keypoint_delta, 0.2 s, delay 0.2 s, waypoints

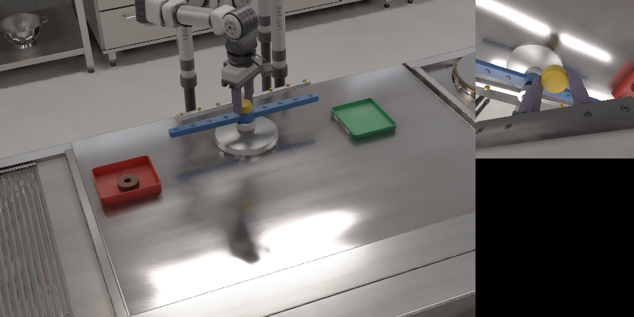R -29 994 1552, -1 100 0, -56 0 -83, 39. Camera 1152, -3 60 80, 100 4 0

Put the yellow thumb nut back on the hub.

R501487554480500496519501507
